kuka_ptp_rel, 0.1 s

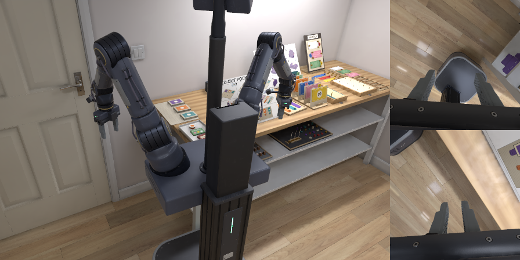R joints 36 30 -36 93 14 43 -137, 266 -600 111, 1 0 -100, 90 -44 1, 21. L joints -12 8 -31 122 -21 46 28, 332 325 201, 0 0 -100, 54 -84 0, 65. Torso joints 571. Base. Camera -864 477 945, 76 -37 -53, -42 -91 2

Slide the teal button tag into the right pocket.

SET_base({forward 1.0, left -30.0, turn_left 0.45})
